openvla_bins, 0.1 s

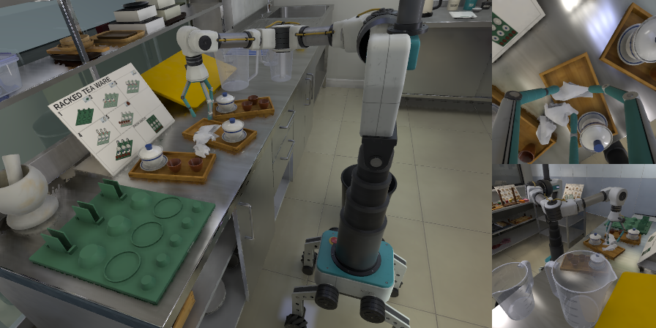R -169 -205 1213, 9 80 59, 99 -10 -1, 69, tips 0 -41 200, 35 20 200, -36 20 200. Base. Camera 1475, -9 -80 -59

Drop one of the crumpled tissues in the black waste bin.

129 136 133 128 128 128 102 128 128 128 128 128 128 128 128 128 128 128 128
